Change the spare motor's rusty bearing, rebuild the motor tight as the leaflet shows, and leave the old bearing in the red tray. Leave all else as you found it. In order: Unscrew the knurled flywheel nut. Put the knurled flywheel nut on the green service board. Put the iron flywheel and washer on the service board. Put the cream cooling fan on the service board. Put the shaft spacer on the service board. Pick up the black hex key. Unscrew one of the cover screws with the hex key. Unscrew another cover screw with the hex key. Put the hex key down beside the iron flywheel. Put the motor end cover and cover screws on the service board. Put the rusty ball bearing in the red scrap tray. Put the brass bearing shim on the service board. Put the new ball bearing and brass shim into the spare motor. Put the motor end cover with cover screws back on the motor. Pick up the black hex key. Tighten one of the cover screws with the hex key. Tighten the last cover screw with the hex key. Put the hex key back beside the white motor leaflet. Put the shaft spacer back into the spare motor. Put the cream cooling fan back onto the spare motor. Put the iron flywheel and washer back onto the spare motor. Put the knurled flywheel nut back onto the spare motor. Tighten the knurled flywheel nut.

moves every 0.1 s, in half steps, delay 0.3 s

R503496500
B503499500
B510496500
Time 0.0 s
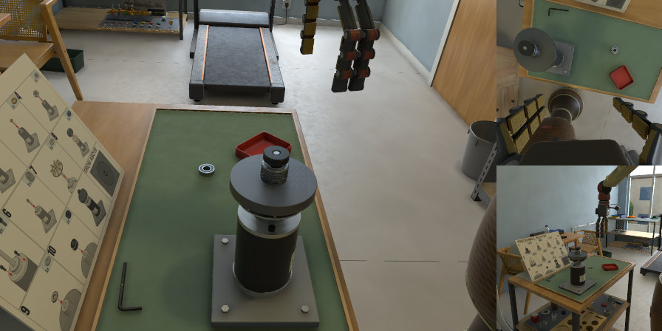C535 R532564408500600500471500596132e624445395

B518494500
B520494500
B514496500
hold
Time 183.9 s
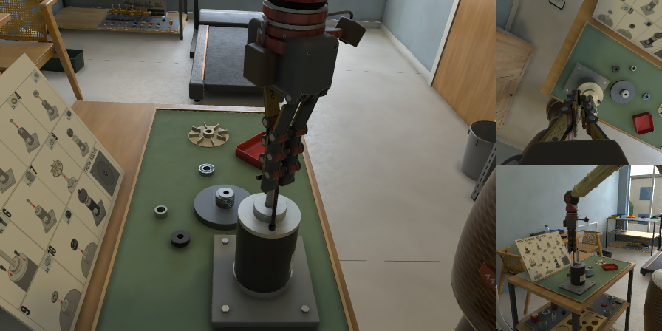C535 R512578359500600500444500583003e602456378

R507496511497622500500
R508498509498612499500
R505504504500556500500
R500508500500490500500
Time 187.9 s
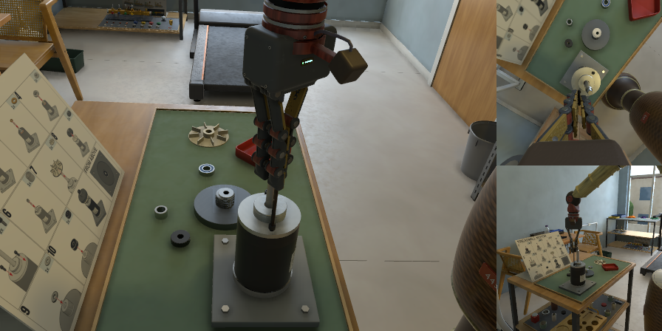C535 R512579362500600500575500566003e602456379

R498500496499400502500
R498500493500378500500
R499500492502376501500
R502500491502376501500
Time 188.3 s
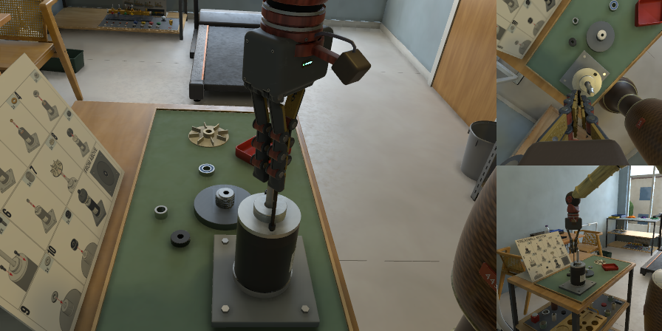C535 R512579362500600500570500571003e601456379

R503500493500376500500
R505500494500376500500
R509500495500376500500
R511500496499376502500
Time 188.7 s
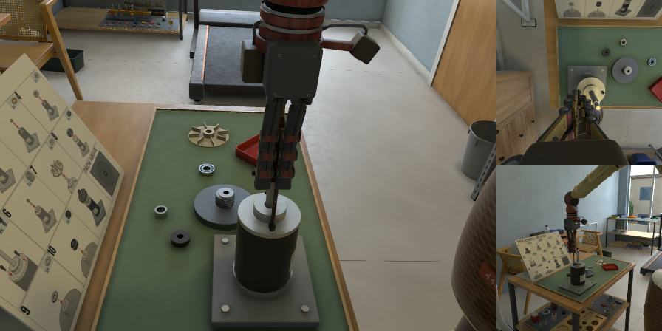C535 R512579360500600500479500598003e601457378

R510500498499376502500
R511500499500378500500
R510500500502378501500
R510500503502376501500
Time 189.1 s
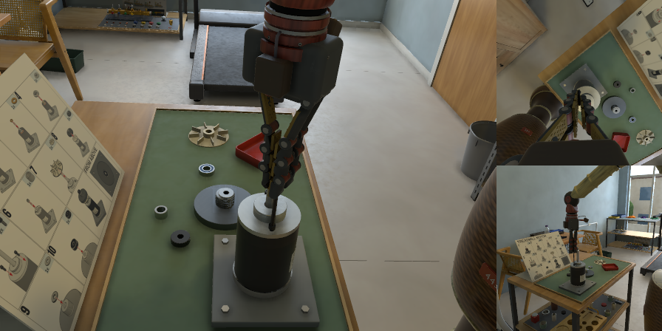C535 R513579359500600500410500544003e602456378

R509498505500386500500
R505492504500444500500
R502486501500510500500
R497486497500568500500
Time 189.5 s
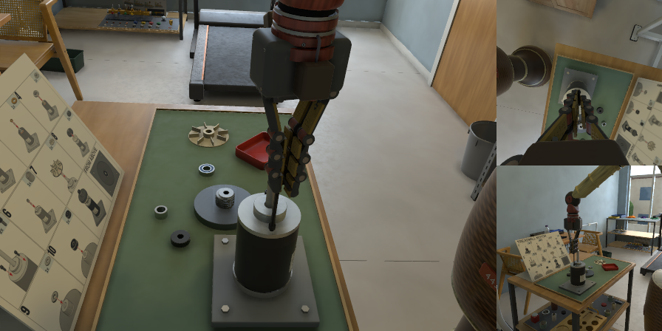C535 R515579359500600500409500458003e603456378

R494490498500604500500
R494496501500618500500
R493498502499620502500
R495498503499622502500
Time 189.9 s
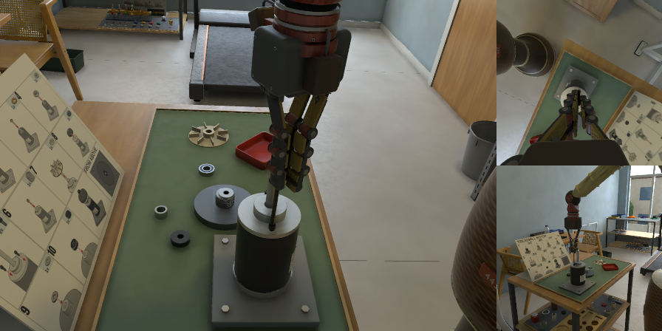C535 R515578359500600500411500455004e604455378

R495496506497622500500
R495496509498622499500
R495498509498622499500
R498498509500622500500
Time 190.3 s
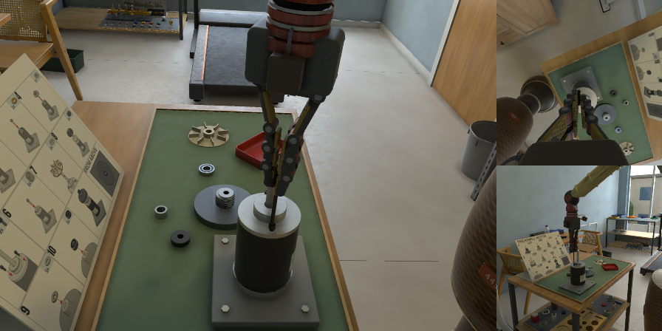C535 R513578359500600500409499541003e603456378

R500496510500620500500
R502496510499620502500
R504496511499622502500
R507496511500622500500
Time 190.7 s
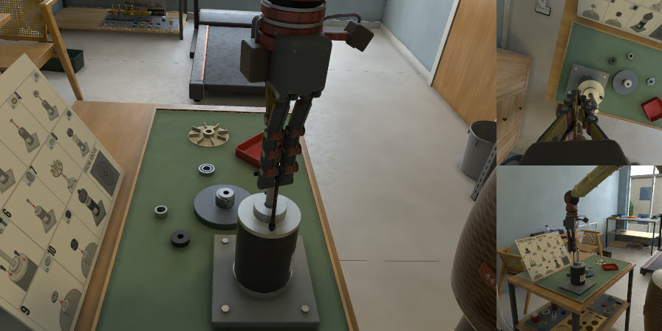C535 R512578360500600500464500593003e602456378

R507498508498612499500
R505504504500556500500
R502510501500490500500
R500508497500432500500
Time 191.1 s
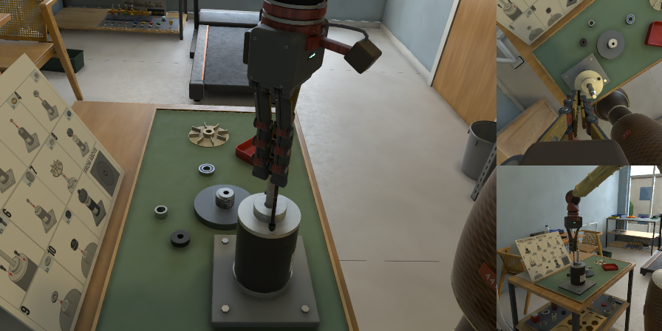C535 R512578362500600500560500580003e602456379

R497502495500396500500
R499500492502380501500
R501500493502376501500
R503500493500376500500
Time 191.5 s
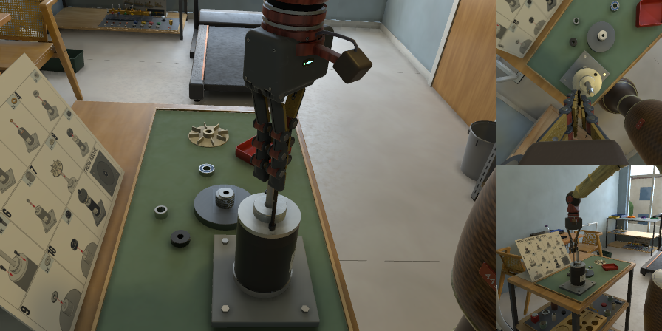C535 R512579362500600500563500578003e602456379

R503500493500378500500
R505500494500378500500
R508500493500376500500
R509500495500376500500
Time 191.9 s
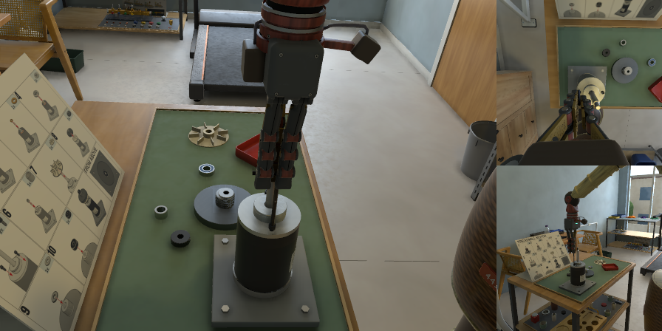C535 R512579360500600500479500598003e601457378

R510500498500376500500
R511500499500376500500
R512500502499376502500
R512500504499378502500
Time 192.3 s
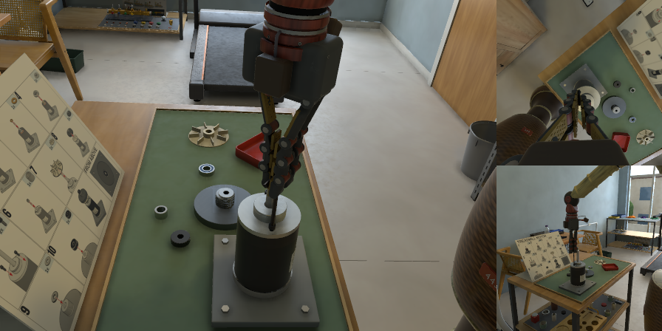C535 R513579359500600500411500545003e602456378

R509498505500388500500
R506492502500444500500
R501486498500510500500
R497486497500568500500
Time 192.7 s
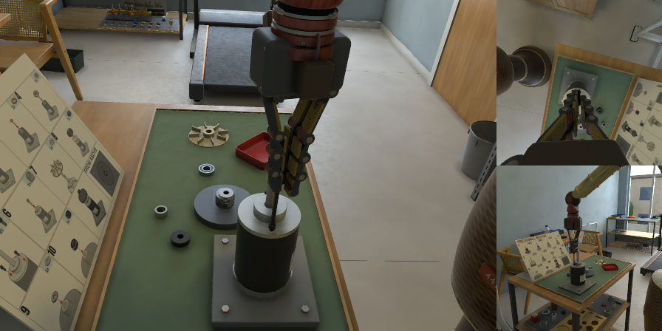C535 R515579359500600500409499458003e603455378

R496490499500604500500
R494496501500618500500
R493498502499620502500
R492498504499622502500
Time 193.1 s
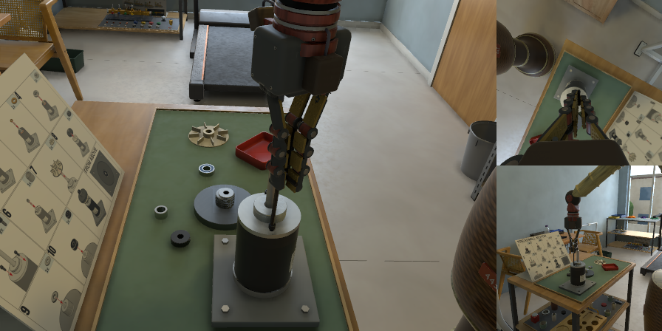C535 R515578359500600500411500455004e604455378

R495496506498622499500
R497496507498622499500
R497498507500622500500
R497498510500622500500
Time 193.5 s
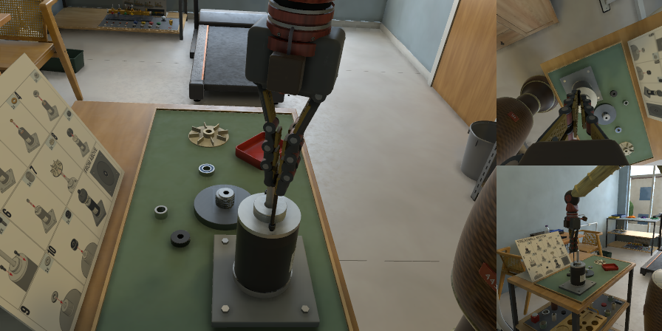C535 R513578359499600500409499540003e603456378

R500496510499622502500
R502496510499622502500
R504496511500620500500
R507498511498620499500
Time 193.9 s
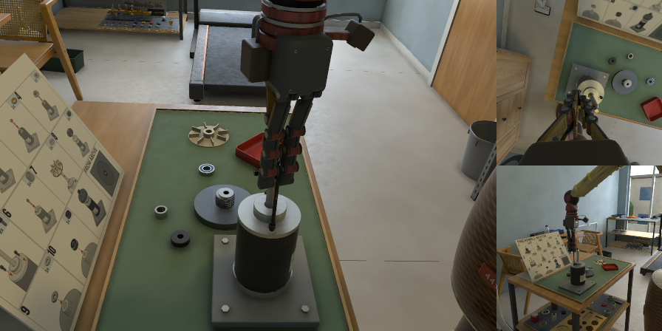C535 R512578360500600500475500597003e602456378

R507498508500612500500
R505504504500556500500
R502508501500498500500
R502508501500482500500
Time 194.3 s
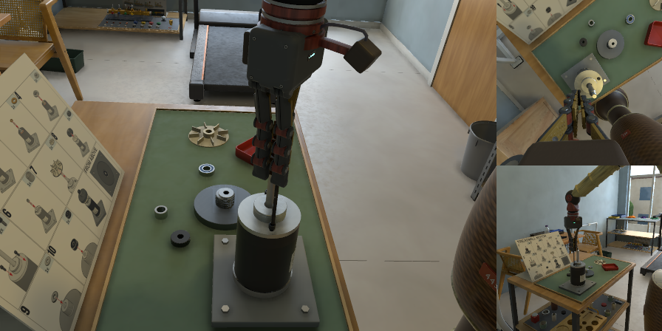C535 R512578362500600500559500580003e602456379

hold
hold
R501500498500450500500
R498500496500400500500
